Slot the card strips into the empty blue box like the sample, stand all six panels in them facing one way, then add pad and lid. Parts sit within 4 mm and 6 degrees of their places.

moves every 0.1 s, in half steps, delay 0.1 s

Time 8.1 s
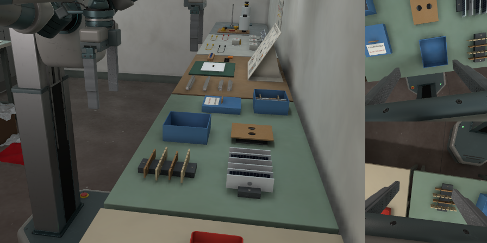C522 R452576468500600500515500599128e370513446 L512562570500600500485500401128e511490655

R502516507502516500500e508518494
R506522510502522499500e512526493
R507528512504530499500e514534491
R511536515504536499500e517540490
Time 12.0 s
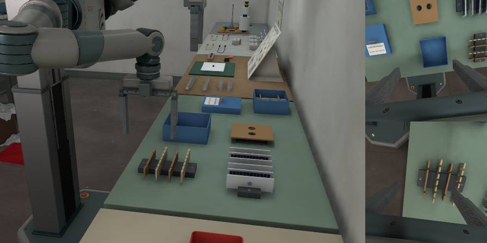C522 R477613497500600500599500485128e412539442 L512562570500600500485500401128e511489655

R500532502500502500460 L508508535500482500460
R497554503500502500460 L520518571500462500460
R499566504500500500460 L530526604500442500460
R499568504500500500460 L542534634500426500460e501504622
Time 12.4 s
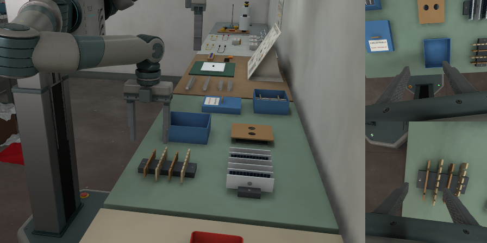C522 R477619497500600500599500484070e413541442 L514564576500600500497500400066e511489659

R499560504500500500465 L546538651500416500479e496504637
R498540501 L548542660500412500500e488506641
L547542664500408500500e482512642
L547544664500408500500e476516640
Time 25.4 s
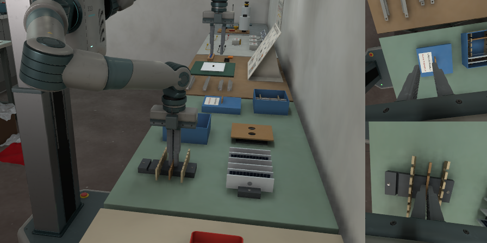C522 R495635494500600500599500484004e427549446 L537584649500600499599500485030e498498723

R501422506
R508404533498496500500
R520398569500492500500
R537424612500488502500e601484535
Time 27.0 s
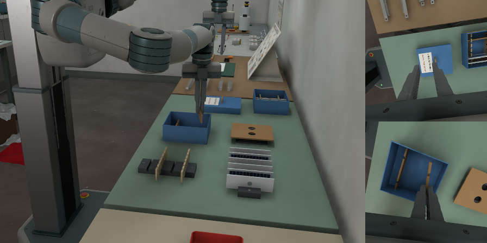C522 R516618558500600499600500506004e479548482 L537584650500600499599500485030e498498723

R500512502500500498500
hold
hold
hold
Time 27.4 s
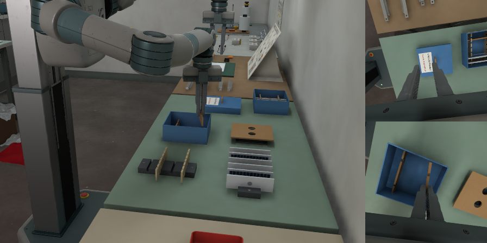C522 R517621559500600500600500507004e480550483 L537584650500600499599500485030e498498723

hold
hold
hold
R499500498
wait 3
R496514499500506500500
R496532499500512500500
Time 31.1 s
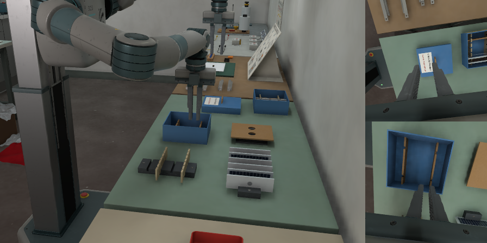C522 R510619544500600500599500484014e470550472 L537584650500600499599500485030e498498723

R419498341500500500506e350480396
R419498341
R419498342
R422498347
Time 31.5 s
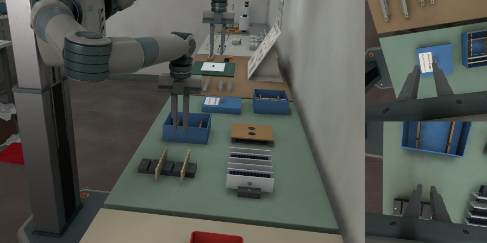C522 R498619519500600501599500485020e447546454 L537584650500600499599500485030e498498723

R431508368
R445522396498500501500
R465536432
R480544464
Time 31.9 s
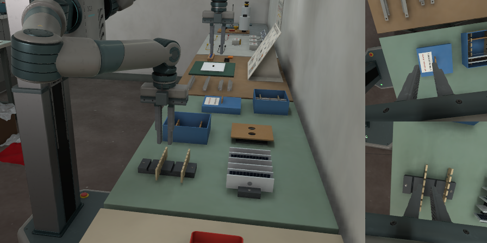C522 R487621498500600501599500485020e423544445 L537584649500600499599500485030e498498723

R491540486
hold
hold
hold
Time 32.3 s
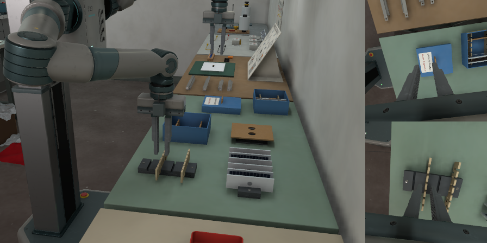C522 R486627495500600500599500485020e419545444 L537584649500600499599500485030e498498723

hold
R498498501
hold
hold
R497498503
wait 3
R500512502
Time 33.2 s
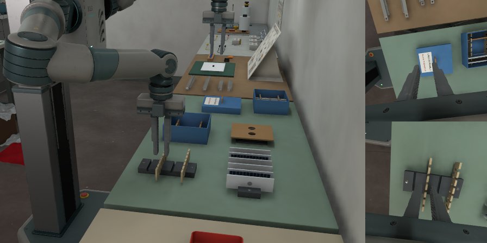C522 R486627495500600500599500484020e419546444 L537584649500600499599500485030e498498723

R499524504
R499536504
R500538502e510506502
R498528501e508504502
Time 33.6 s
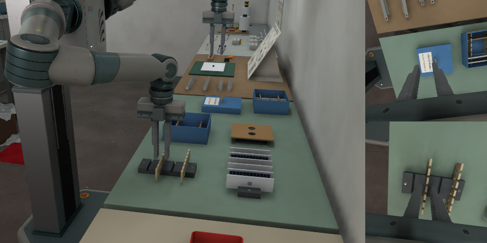C522 R486631496500600500599500485020e420547444 L537584649500600499599500485030e498498723

R500516500500500498480
hold
hold
R498500501
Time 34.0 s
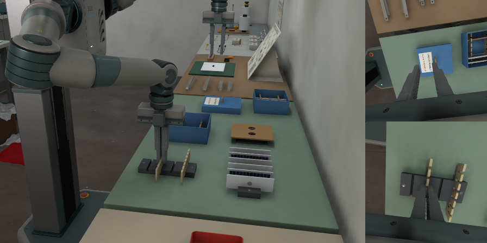C522 R486634496500600500599500485004e420547445 L537584649500600499599500485030e498498723

R498498501
R498488501
R498474501
R498444501
R501418506500502500500
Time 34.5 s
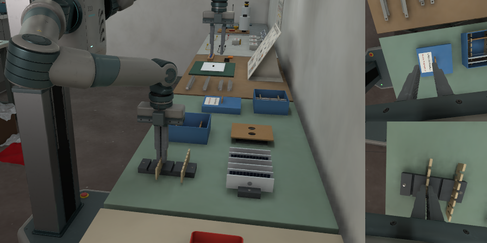C522 R486632496500600500599500485004e420546444 L537584649500600499599500485030e498498723

R507398532500516500500
R517394564500530502500
R528420606500550502500
R539452637500566502500e635500545
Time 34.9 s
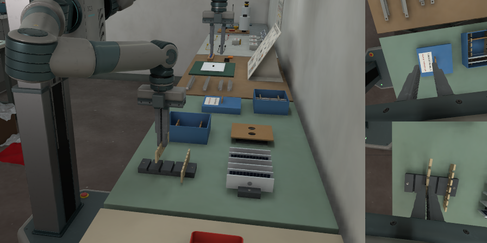C522 R487619499501600500598499478004e422543444 L537584649500600499599500485030e498498723

R542480656500576500500
R546492666500580500500
R546496668500582500500
R545498669500582500500
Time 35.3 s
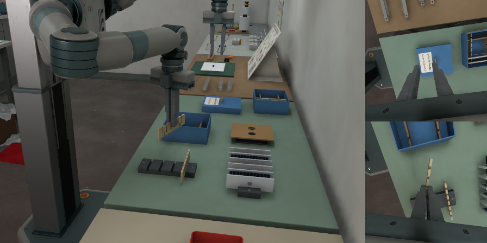C522 R494613521500600500583500444004e444544453 L537584649500600499599500485030e498498723

R545498669500582498500e651520617
R545498669500582498500e641518625
R543498663500578498500e626516627
R540500650500572498500e607516621
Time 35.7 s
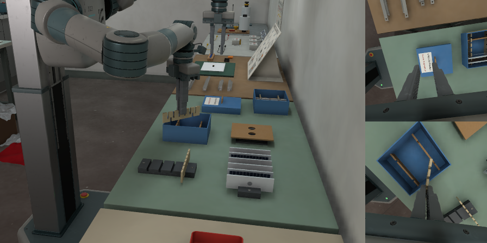C522 R501613548500600499551500414004e468548470 L537584650500600499599500485030e498498723

R529512616500558498500
R519526581500542498500
R510544546502526499500
R504556519502518499500
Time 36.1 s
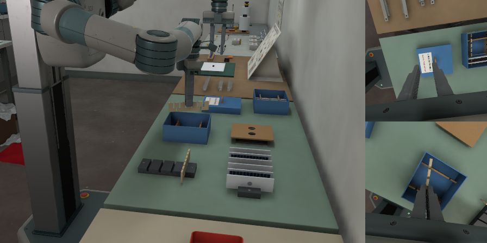C522 R507615568500600499519499402004e483550487 L537585650500600499599500485030e498498723

R501552506502520499500
R498542500500524500500
R498524500500520500500
hold
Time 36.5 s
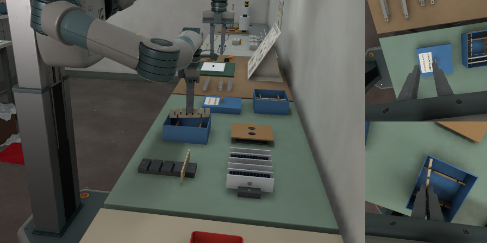C522 R508624571500600500506500400004e483557490 L537584650500600499599500485030e498498723

R498504500
hold
hold
hold
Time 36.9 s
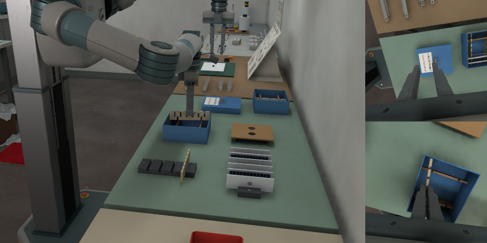C522 R508625571500600500502500400004e483557490 L537584650500600499599500485030e498498723

hold
hold
hold
R499498498
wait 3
R496498499500502500500
R496502499500510500500
R496504499500518500500
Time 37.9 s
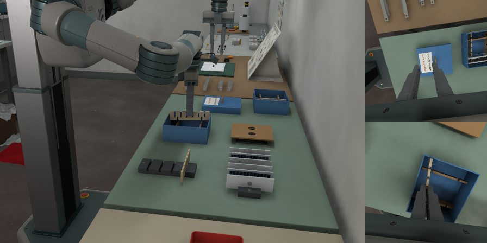C522 R508625571500600500502500400004e483557489 L537584650500600499599500485030e498498723

R498508501500526500500
R498510501500530500500
R498512501500524498500
R498514500
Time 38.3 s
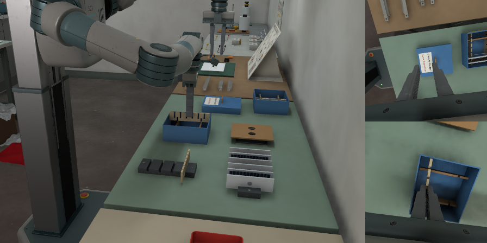C522 R507626571500600500488500401004e483559490 L537584650500600499599500485030e498498723

R498514500
R496514499500502500500
R496514499
R498514500
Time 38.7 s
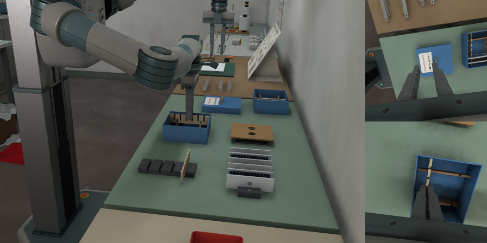C522 R507629571500600500484500401004e482561490 L537584650500600499599500485030e498498723

R498516500
R498516500
R498516500
R498514500
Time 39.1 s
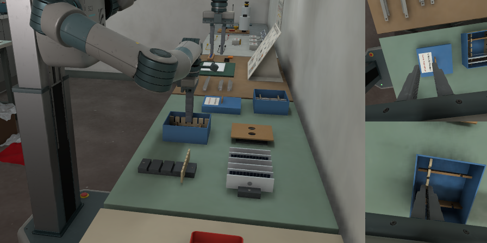C522 R507631571500600500484500401004e482562490 L537584650500600499599500485030e498498723

R498514500
R498516500
R498514500
R498510500
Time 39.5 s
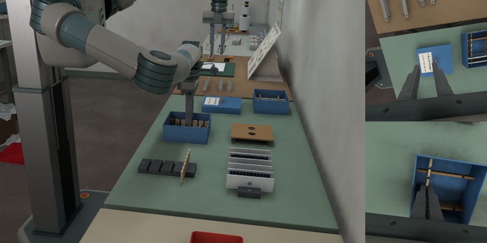C522 R507634571500600500484500401004e481564490 L537584650500600499599500485030e498498723

R498508500
hold
hold
R498498500
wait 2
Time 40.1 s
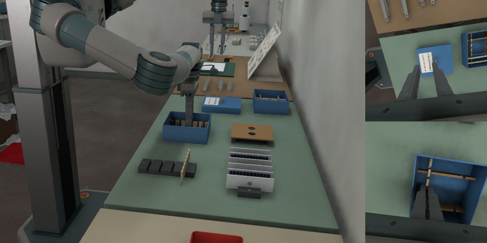C522 R507635571500600500484500401004e481565490 L537584650500600499599500485030e498498723

hold
R498498500500500500510
hold
hold
R498490500
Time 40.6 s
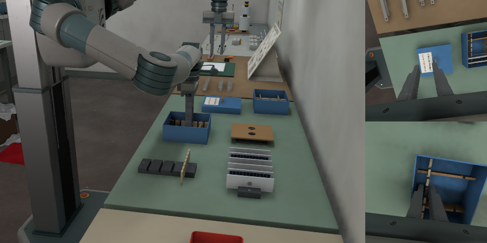C522 R507635571500600500484500401014e481565490 L537584650500600499599500485030e498498723

R498480500
R498452500
R497426495
R495416460500478500500
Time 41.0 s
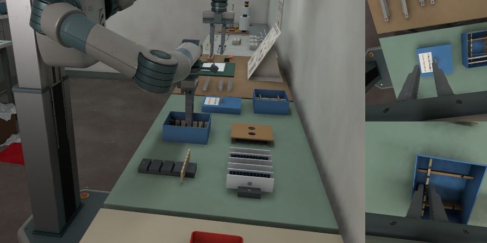C522 R507629571500600500484500401014e482562490 L537584650500600499599500485030e498498723

R495422412500450500500
R491446366500424500500
R488468337500408500500
R487486324500400500500
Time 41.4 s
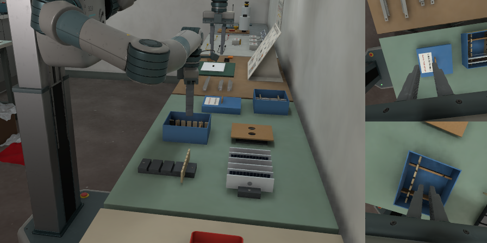C522 R507619554500600500517500401014e473553476 L537584650500600499599500485030e498498723

R488494320500396500500e379464388
R488498322500396500506e375464398
R489498324500396500500
R487498324498396500500
